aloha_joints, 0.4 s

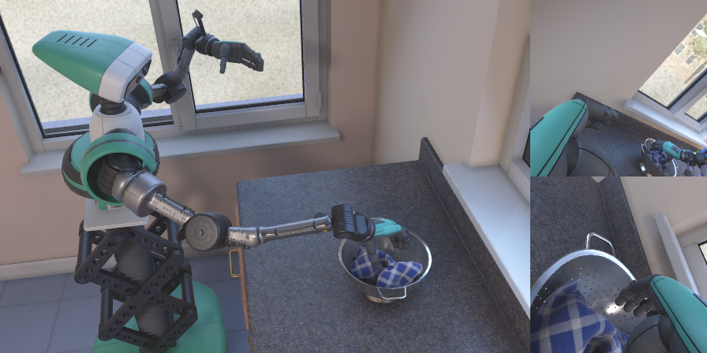R joints 68 46 -21 45 68 -67 -64, 666 -513 103, 29 -20 -94, 79 60 11, 69, tips 15 4 124, 21 88 126, 4 88 126, -13 88 122, -28 89 109. L joints 50 51 -8 134 77 -62 94, 420 77 387, 8 -96 -26, -100 -7 -3, 96, tips 15 12 123, 21 -106 124, 4 -106 125, -13 -107 122, -28 -104 102. Torso joints 272. Camera 241 -1425 1114, 12 79 -60, 98 -20 -7
[0.878, 0.884, -0.147, 2.336, 1.349, -1.089, 1.640, 1.00, 0.015, 0.012, 0.123, 0.021, -0.106, 0.124, 0.004, -0.106, 0.125, -0.013, -0.107, 0.122, -0.028, -0.104, 0.102, 1.192, 0.795, -0.374, 0.788, 1.194, -1.173, -1.124, 0.72, 0.015, 0.004, 0.124, 0.021, 0.088, 0.126, 0.004, 0.088, 0.126, -0.013, 0.088, 0.122, -0.028, 0.089, 0.109, 0.272]

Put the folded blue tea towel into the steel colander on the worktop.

[0.880, 0.884, -0.147, 2.336, 1.350, -1.090, 1.641, 1.00, 0.015, 0.012, 0.123, 0.021, -0.106, 0.124, 0.004, -0.106, 0.125, -0.013, -0.107, 0.122, -0.028, -0.104, 0.102, 1.272, 0.860, -0.427, 0.900, 1.213, -1.275, -1.012, 0.73, 0.015, 0.004, 0.124, 0.021, 0.090, 0.126, 0.004, 0.090, 0.126, -0.013, 0.090, 0.122, -0.028, 0.091, 0.109, 0.272]
